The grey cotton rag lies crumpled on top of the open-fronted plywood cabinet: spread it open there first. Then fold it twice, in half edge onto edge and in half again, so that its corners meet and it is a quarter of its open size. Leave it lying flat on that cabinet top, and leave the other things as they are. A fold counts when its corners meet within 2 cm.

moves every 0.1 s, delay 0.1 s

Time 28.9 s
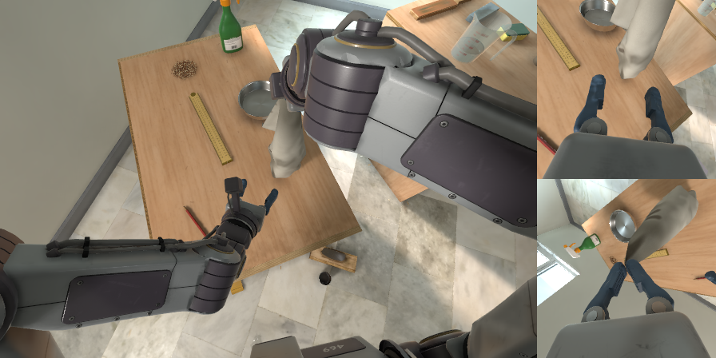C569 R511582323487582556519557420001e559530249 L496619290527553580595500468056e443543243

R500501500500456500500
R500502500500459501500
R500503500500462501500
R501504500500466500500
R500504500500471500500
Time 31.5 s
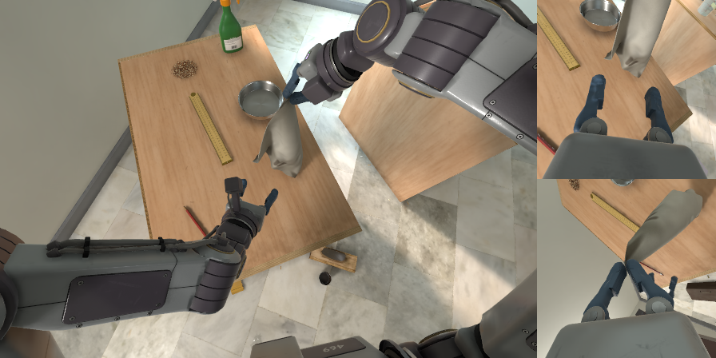C569 R511584322447582523575557467001e575537256 L496619290527553581595500468056e443543243

hold
L495509516504505509480
L490517532508511517500
L486524545511515524500
L487525548511516525500
L494523543509512519500
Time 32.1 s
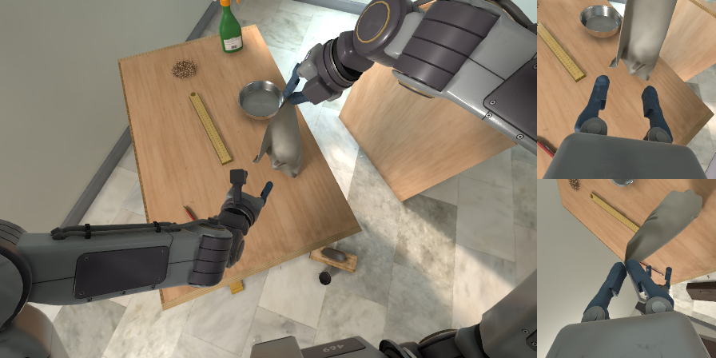C569 R511584322447582523575557467001e575537256 L494623298527551581590516460042e440548246

L502520537505508511500
L510516532
L513514528
L511509519
L507505510
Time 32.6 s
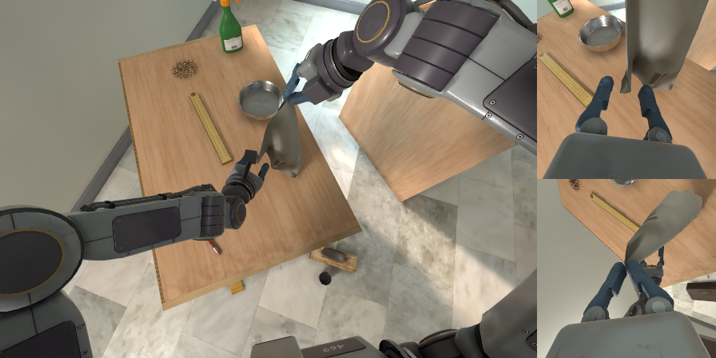C569 R511584322448582523575557467001e575536256 L494631313527550582581534453036e443556252

hold
hold
L500500500
hold
L500500500500500500464
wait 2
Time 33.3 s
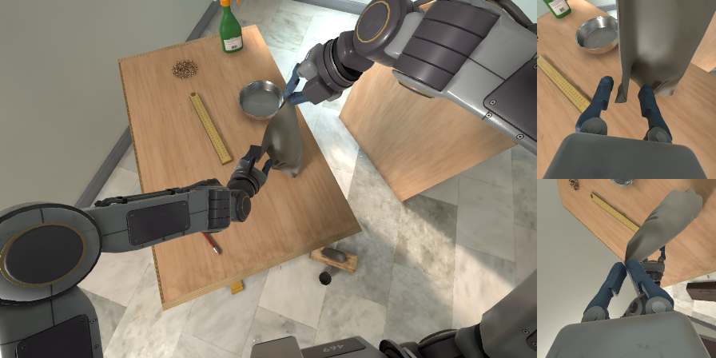C569 R511584322447582523575557467001e575537256 L496633316527550582581534452036e445558253

L500500500
hold
hold
hold
hold
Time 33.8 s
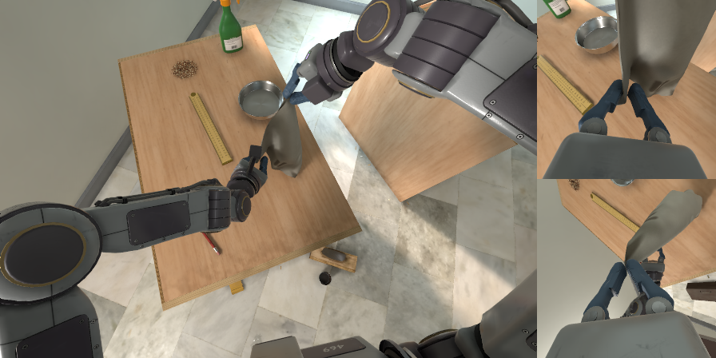C569 R511584322447582523575557467001e575537256 L496633316527550582581534452002e445558253

hold
hold
hold
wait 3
R499505509499506499500 L488488501495499508500
R497511518498511498500 L475476502489499516500
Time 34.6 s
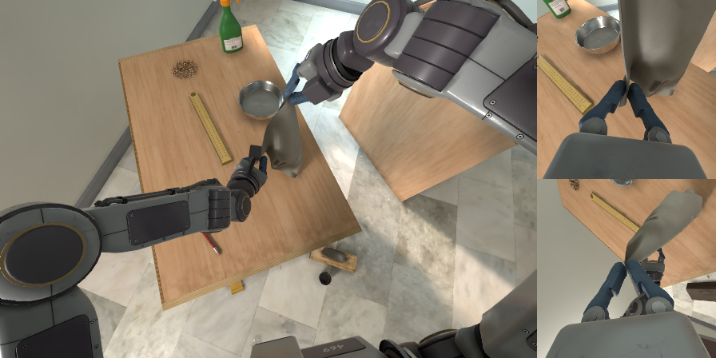C569 R511584322447582523575557467001e575536256 L496633316527550582581534452002e445558253

R496516526497516497500 L464466502485498523500
R495517529497518497500 L460463502482498525500
R496517530498518497500 L460461501481498525500
R496517530498519497500 L461460502481498525500
R495518531499519497500 L463458504480498526500
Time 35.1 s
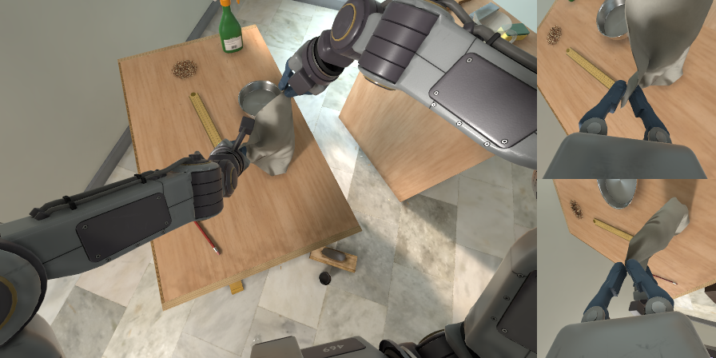C569 R509591333457585530568553449001e566539261 L482619317507572569569546445002e445545245

R495519531499520498500 L467458506479498527500
R495519533500521498500 L471456510478498527500
R496518532500520498500 L477456512479499526500
R496513523500515499500 L486467509485500518500
L494480505492500510500
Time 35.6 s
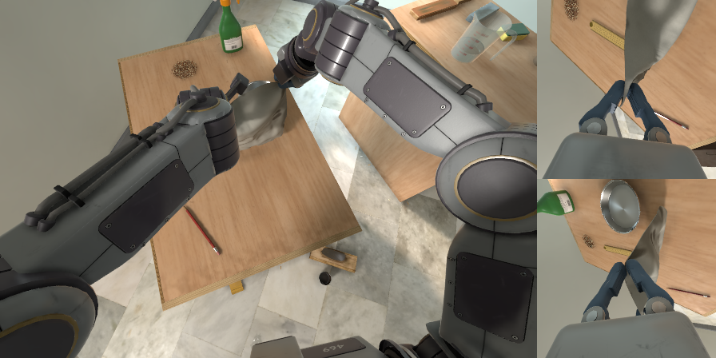C569 R507598346469587539553550431001e554547268 L468602320476586545552550431002e459540240

L499493501497500504500
R500500501501501500500
hold
hold
R500500500
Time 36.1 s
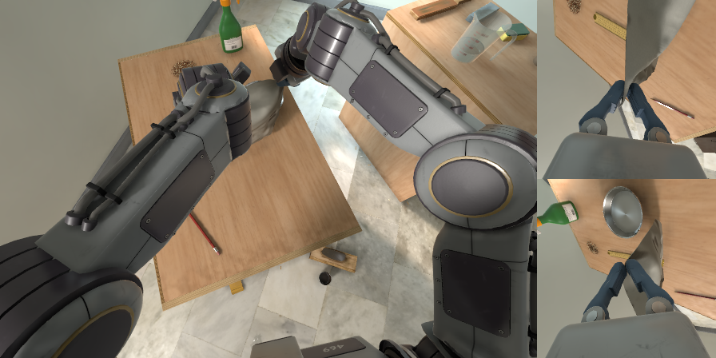C569 R507599348471587541549550429001e550550269 L468599321472587541549550429002e465542241

hold
hold
hold
hold
hold
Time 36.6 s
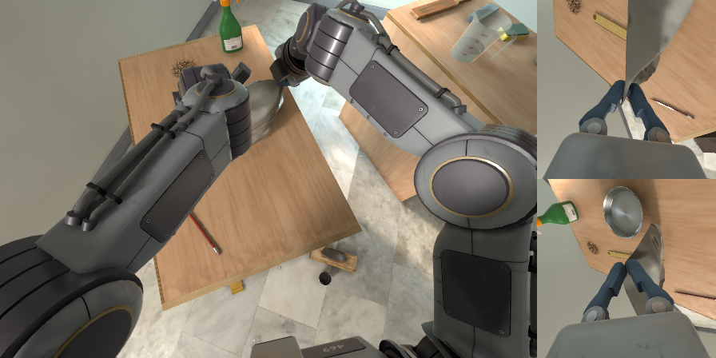C569 R507599348471587541549550429001e550550269 L468599321472587541549550429002e465542241

hold
hold
hold
hold
hold
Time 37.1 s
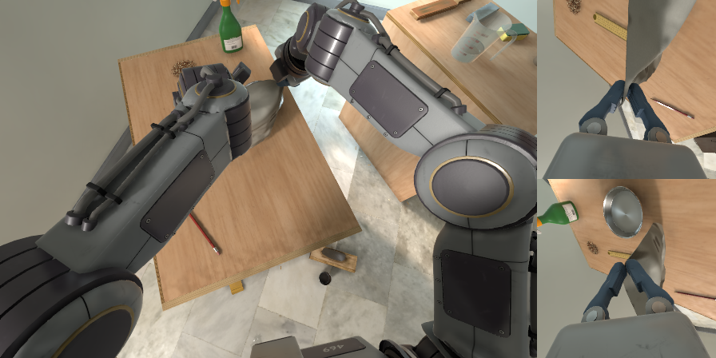C569 R507599348471587541549550429001e550550269 L468599321472587541549550429002e465542241

hold
hold
hold
hold
hold
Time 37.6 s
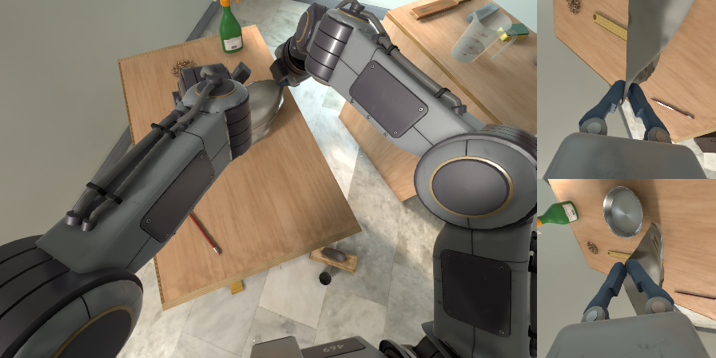C569 R507599348471587541549550429001e550550269 L468599321472587541549550429002e465542241

R506515495498500499500 L504515494498500499500
R513530490496500497500 L507530489496500497500
R518542483494500496500 L511542482494500496500
R520544479493500495500 L514544478493500495500e489507509
R520543475493500495500 L517542475493500495500
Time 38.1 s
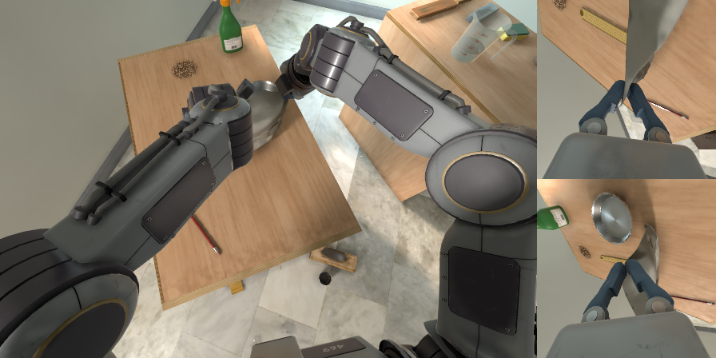C569 R511608344474589537551546427001e553550270 L470608317474589538551546427002e464543242

R521541472493500495500 L519541472493500495500
R522540470493500495500 L520539470493500495500
R522539469493500495500 L521539469492500495500
R521539469492500495500 L522539469492500495500
R521538469492500495500 L522539469492500495500
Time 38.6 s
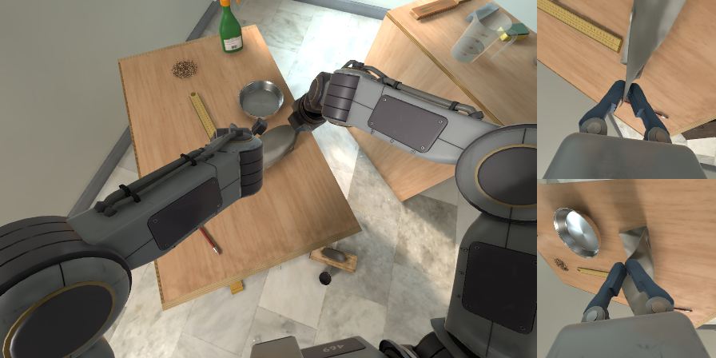C569 R520625333480594529554535423001e561550270 L478625305480594528554535423002e461545245

R521538469492500495500 L522538469493500495500
R522538469493500495500 L521538469493501495500
R522538468493500495500 L522538468493501495500
R522537467492500495500 L522537467492500495500
R523535466492500495500 L523535466492500494500
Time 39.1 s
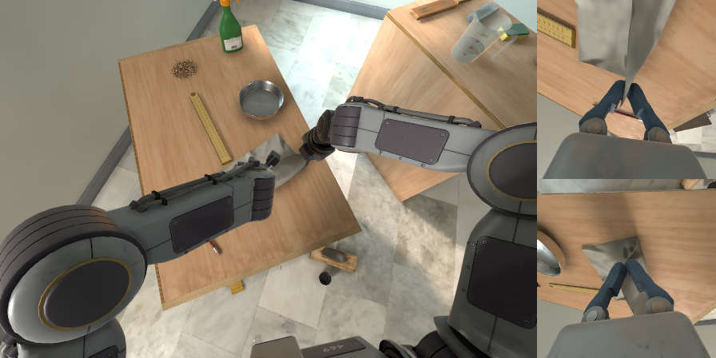C569 R528641320487597519556523420001e566552271 L487641293487597519555523420002e461550249

R524533465491500494500 L524533465491500494500
R525531464491500494500 L525531464491500494500
R526530463491500494500 L526529463491500494500e503521510
R527526461491500494500e512508503 L527526461491500494500
R526521462491500494500 L526521462491500493500
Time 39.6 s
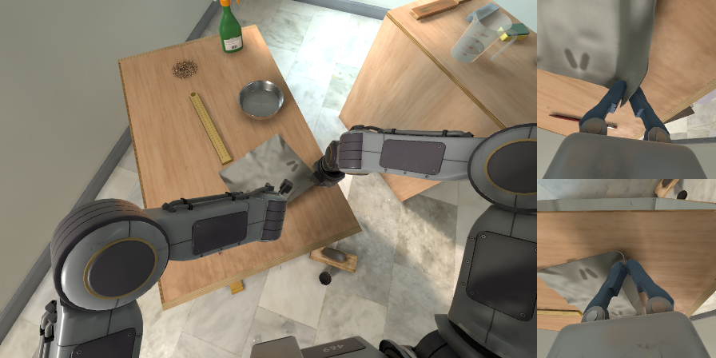C569 R540656304496600506557507418001e571555273 L499656276496600506557507418002e463560253

R519513472 L519513472
R511507485496500497500
hold
L500500499
hold
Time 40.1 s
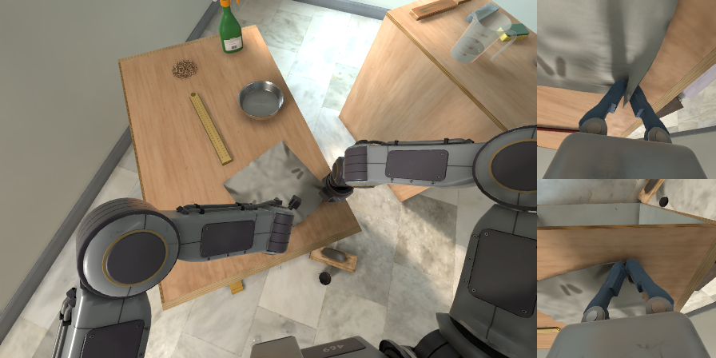C569 R545659297500600500557500418001e573557273 L503659269500600501557500418002e464563254

hold
hold
R500500500500500500521 L500500500500500500520
hold
hold
hold
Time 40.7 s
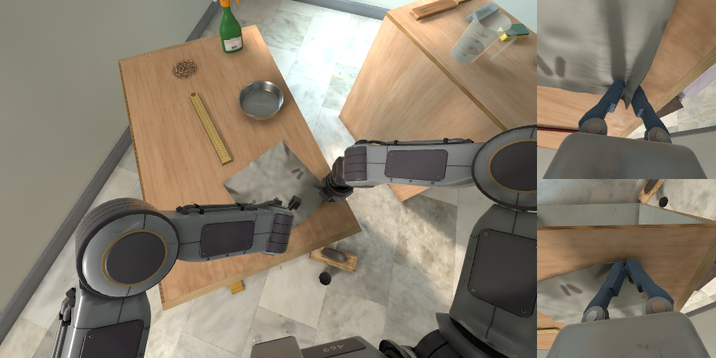C569 R545660297500600500557500418002e573557273 L503659269500600500557500418008e463563254

hold
hold
hold
hold
R502500498 L501500498
R508500494 L504500490
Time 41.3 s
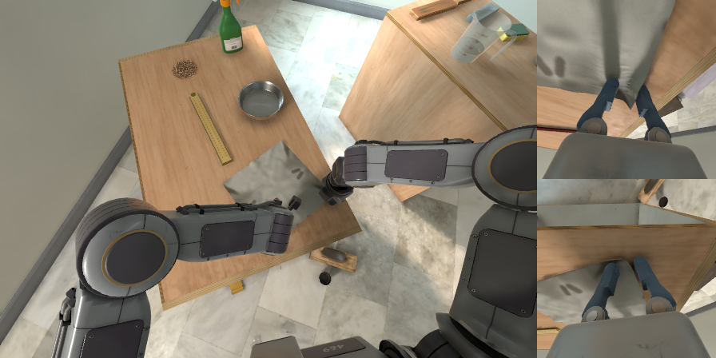C569 R545660296500600500557500418022e573557273 L503659269500600500557500418022e464563254

R514500490 L507500481
R515501489 L508501479
R512502491 L507502483
R507502495 L504502491
R503500498 L502499496
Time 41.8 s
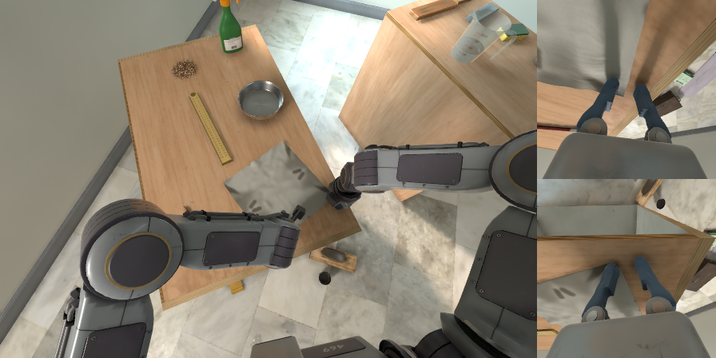C569 R549660293500600500557500418022e577556272 L506660263500600501557501418022e465562254

R502489498 L501489498
R499479500 L499478501
R490471507 L495471512
R482472514 L492472521
R483481513 L492481520
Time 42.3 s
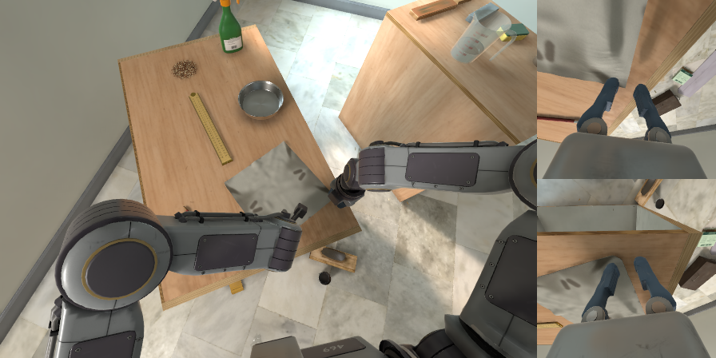C569 R548653294500600500557500418022e578552269 L505653264500600501557500418022e464558253

R489490508
hold
hold
hold
hold
L500500500 B500500506
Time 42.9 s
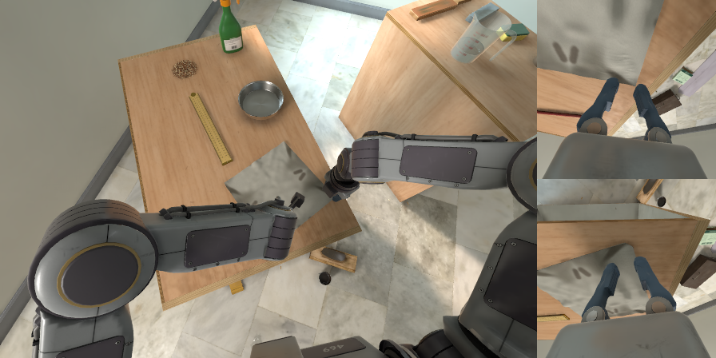C569 R545650296500600500557500418022e575550269 L504650268500600500557500418022e462556252

B500500520
B500500535
B500500540
B500500531
hold
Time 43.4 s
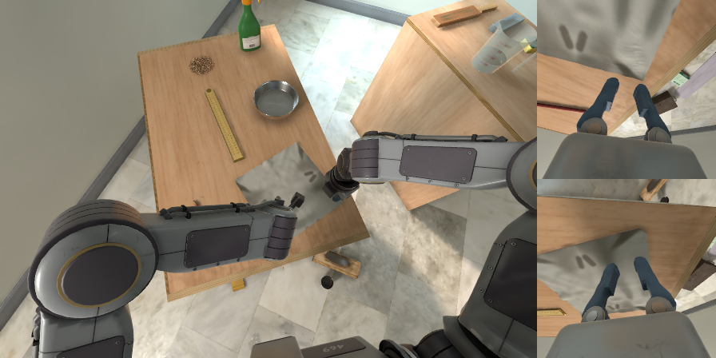C569 R545650296500600500557500418022e575550269 L504650268500600500557500418022e462556252

hold
hold
hold
hold
hold
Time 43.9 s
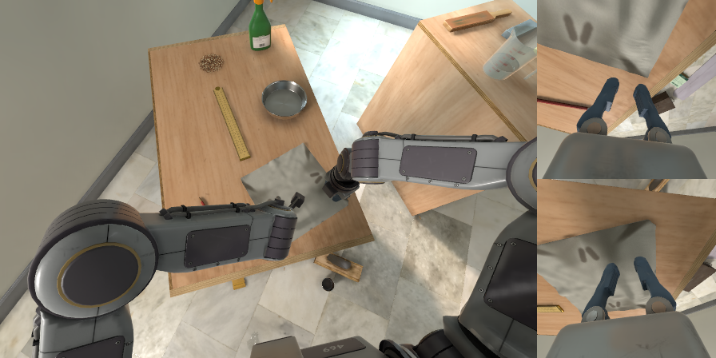C569 R545650296500600500557500418022e575550269 L504650268500600500557500418022e462556252

R493500517500500500506 L492500517500500500506
R486500534 L484500534
R479500548500501500500 L477500548500501500500
R477499553 L474500553
R478500552 L475500552
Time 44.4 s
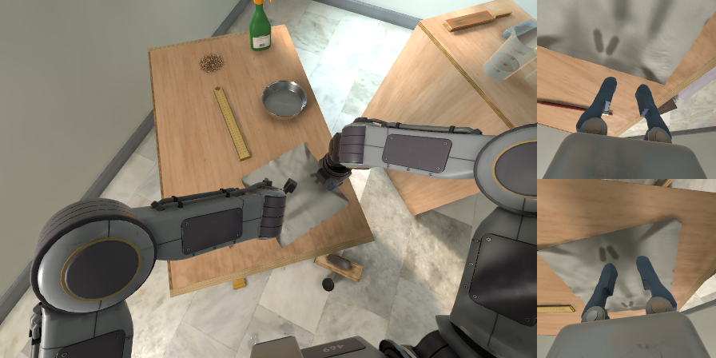C569 R540650307500600500556500417028e569553271 L499650278500600500557500418028e460557252

R478500552 L474500552500501500500
R478500553501501500500 L474500553
R478500554 L474500553
R478500553501501500500 L475500552501501500500
R479500550 L477500550
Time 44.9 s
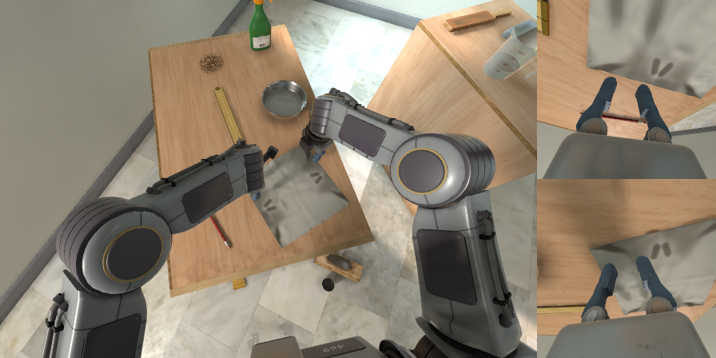C569 R532650329500600499555499417028e554564277 L488650300500600499556499417028e461562255

R483500536 L483500537
R489500519
hold
hold
hold
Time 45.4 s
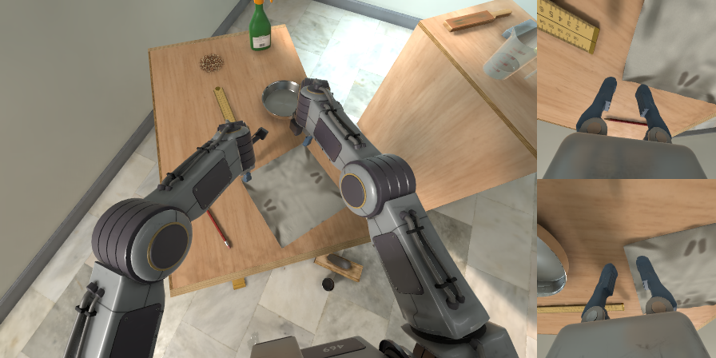C569 R526650340500600500555500417028e542582278 L483650311500600500555500417028e464570257

hold
R501514500500501500500 L500514501500501500500
R502528499500502500500 L500528502500502500500
R502535498 L500535502
R501530498 L501530501
R500519500 L500519501
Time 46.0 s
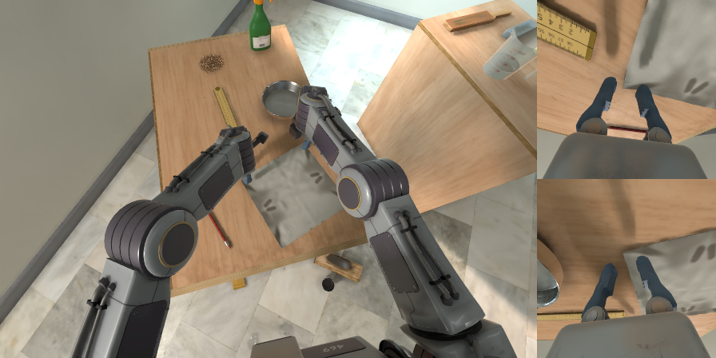C569 R527658340500600500554500416028e542589278 L483658312500600500554500416028e465577258

R500509501
hold
hold
R500505499500500501472 L500505499501500500472
hold
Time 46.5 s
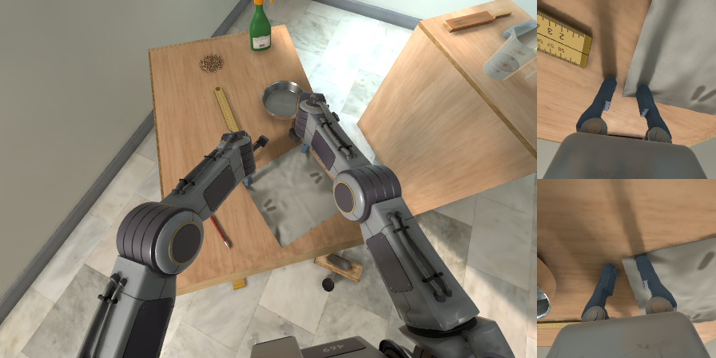C569 R527660340501600500554500416028e541591278 L483660312500600499554499416028e465578258

hold
hold
hold
hold
L499504499500500501500
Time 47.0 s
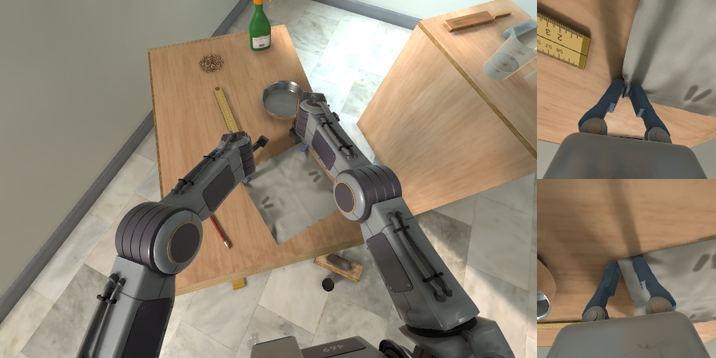C569 R527660340500600500553500415010e542591278 L483660312501600500554500416002e465578258

hold
hold
L499503499
hold
hold
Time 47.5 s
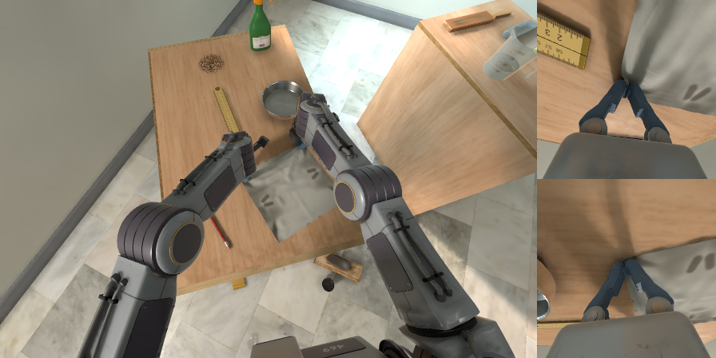C569 R527660340500600500554500416000e542591278 L483660312500600500554500416001e465579258

R500499499500500500532
R500496499
R500494499
R500492499
R501485498
R502479496
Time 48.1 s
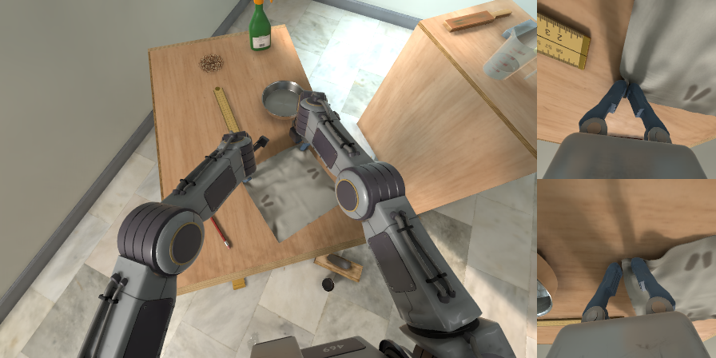C569 R527658340500600500553500415018e542589278 L483660312500600500554500416001e466578258

R502481496
hold
hold
hold
hold
R497506503500500500496
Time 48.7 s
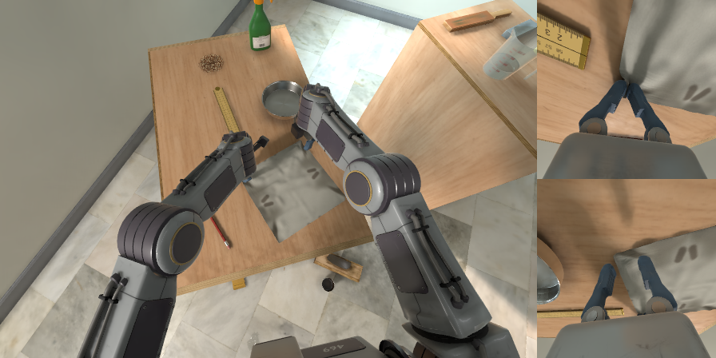C569 R527653339500600500553500415032e543581278 L483660312500600500554500416001e466579258

R494513507
R493517507
R494517505
R496516502
R498514501
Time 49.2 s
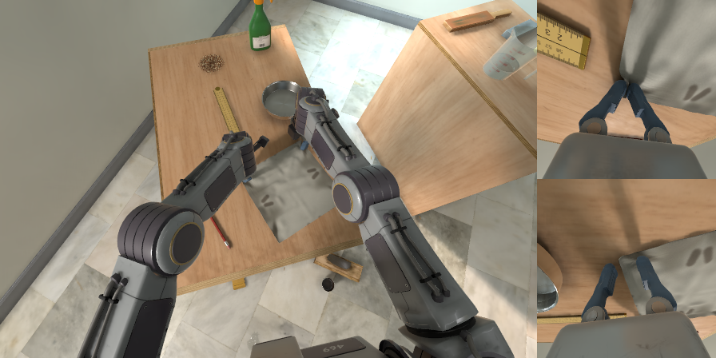C569 R526658341500600500553500415028e541591278 L483660312500600500554500416001e466579258

R499510500
hold
R500505499
hold
hold
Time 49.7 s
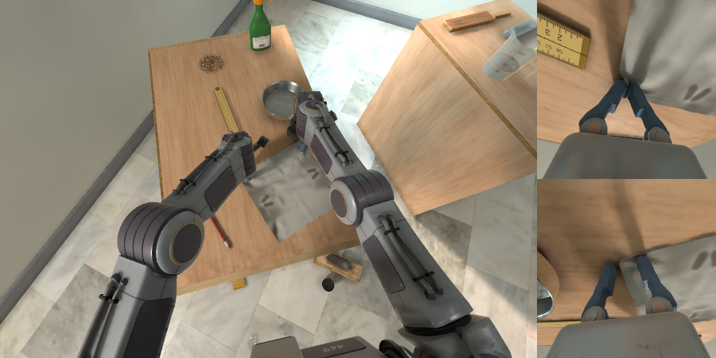C569 R525660341500600500553500415028e541596277 L483660312500600500554500416001e465579258

hold
hold
R500505499500500500472
hold
hold
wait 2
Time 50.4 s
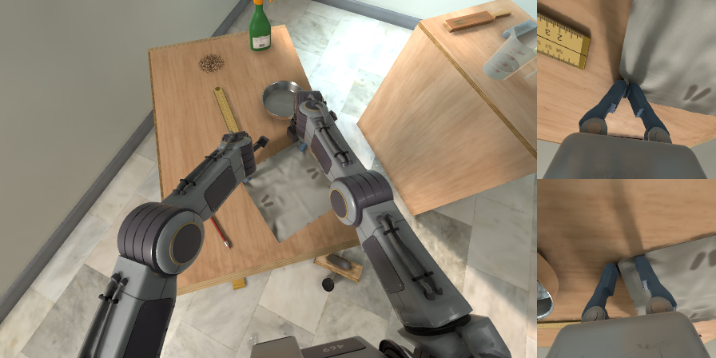C569 R525660341501600499553499415021e541596277 L483660312500600500554500416001e465579258

hold
hold
hold
hold
hold
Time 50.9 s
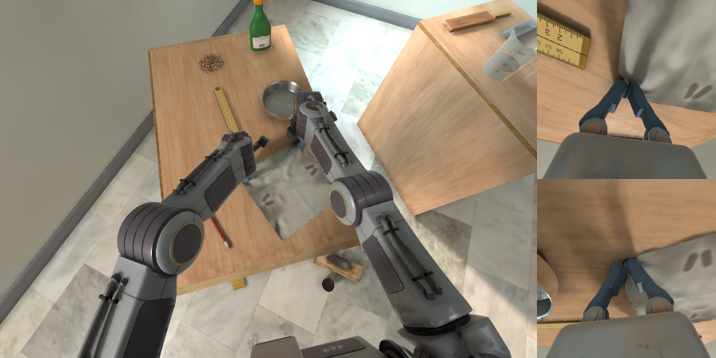C569 R525660341501600500553499415002e541596277 L483660312500600500554500416001e465579258

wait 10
R506488493500501501500 L504488491
R511473485 L510472483
R516459475500500500500 L516459476
R518454468 L520456472e492455489
R521457464499498498500e541428493 L522460467
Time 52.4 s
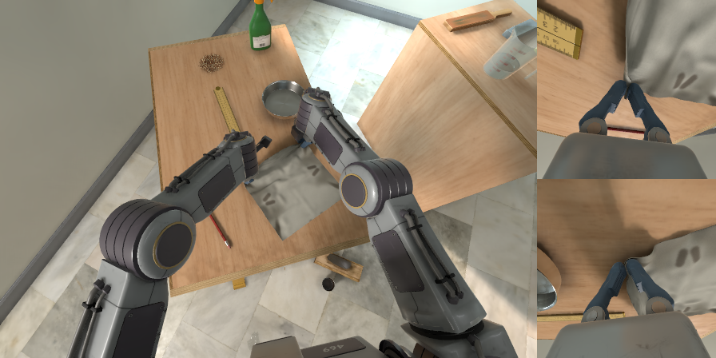C569 R528654338499600501552501414002e544582279 L486654308500600500554500416001e464570257

R523463461e544437487 L524465462
R525475458 L526475459
R527487456 L528487457
R528502455 L529503456
R527514457 L528515457
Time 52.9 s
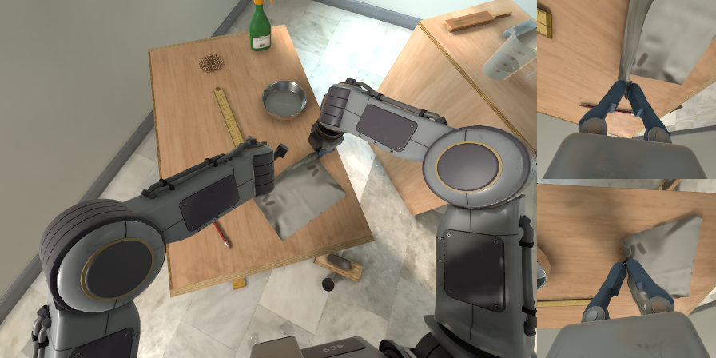C569 R539641321500600500553500415002e566556274 L497641292500600501554500416001e462555251

R526526459 L527526459
R523531463 L524531464
R515524474 L516524475
R508513486 L508513487
hold
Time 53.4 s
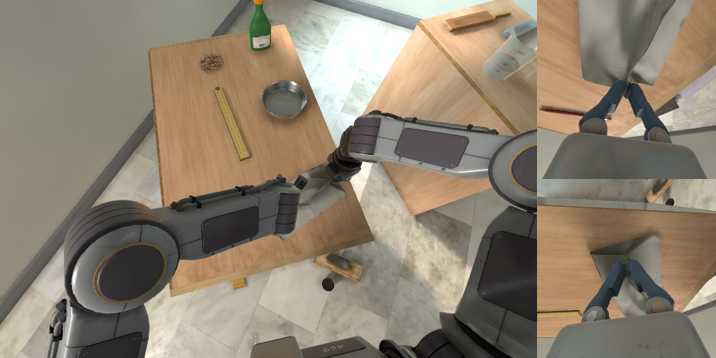C569 R548650307501600500553500415002e576556272 L506650278500600500554500416001e466558252

L500501499
hold
hold
hold
hold
hold
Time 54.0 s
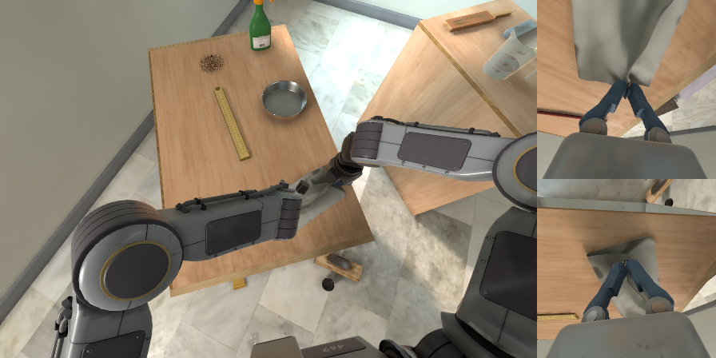C569 R549651306500600500553499415002e577557272 L506651276500600500554500416001e466559252

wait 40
R506508492500498500500 L507508492500499500500
R511516484 L514516484500498500500
R514522480500497500500 L517522479500498500500
R513522481 L515522481500498500500e509519505
R508516488 L509516488
hold
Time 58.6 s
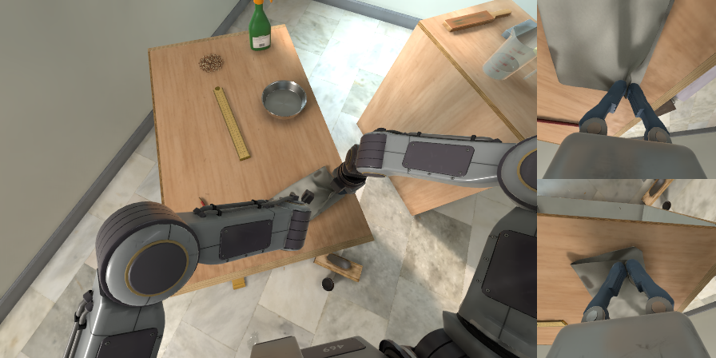C569 R553658300501600500556499417002e582559272 L511658271500600500556500417001e470565254

hold
hold
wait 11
R500500500500500500520 L500500500500500500521
hold
Le497504502
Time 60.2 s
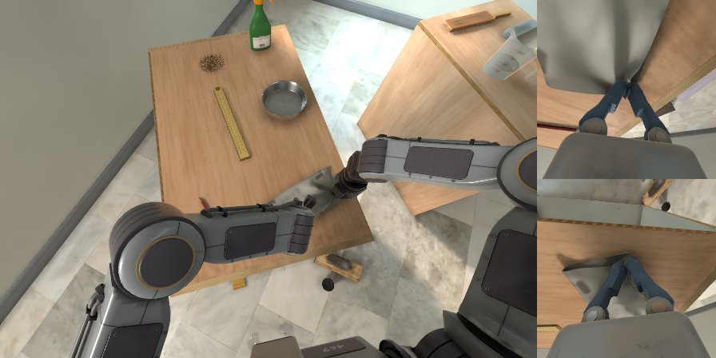C569 R553659299500600500556500417003e582560272 L512659270500600500556500417001e470565254

hold
hold
hold
hold
hold
R502500498 L502499498e499503501
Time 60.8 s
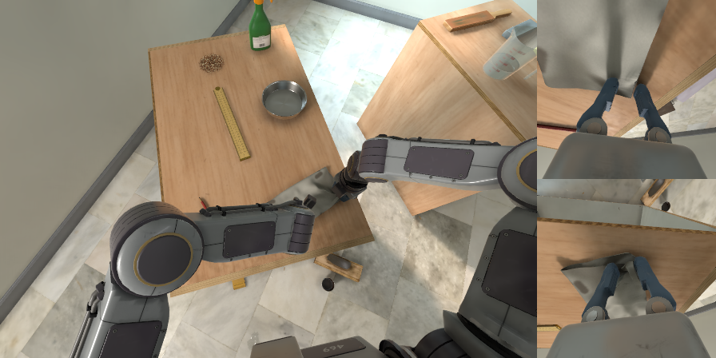C569 R553659299500600500556500417022e582559272 L512659270500600500556500417022e469566254

R506500491 L506499491
R510500485 L510500486
R510501484 L510502485
R508503488 L508503488
R504503494 L504503493
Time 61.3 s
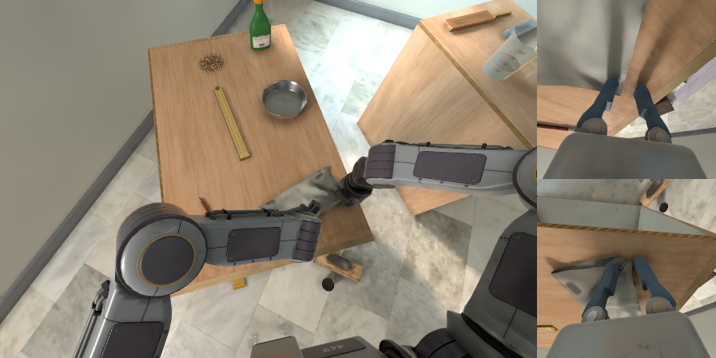C569 R556659295500600500556500417022e585559270 L515659266500600500556500417022e470567254

R502499497 L502499497
R501489498 L501489498
R499479502 L499479502
R494471510 L494471510
R490472515 L490472515
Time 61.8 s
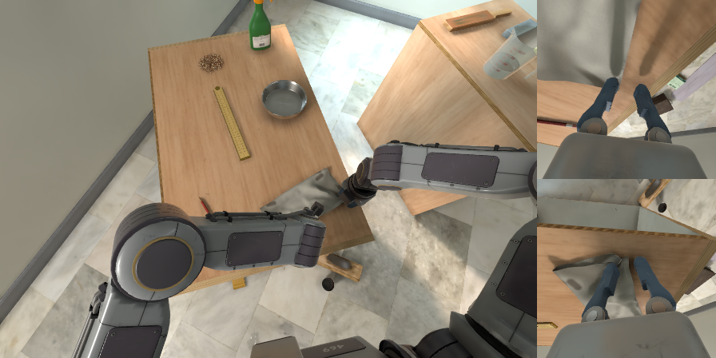C569 R557655294500600500556500417022e587557269 L515655265500600500556500417022e471565254

R491481512 L491481513
hold
hold
hold
hold
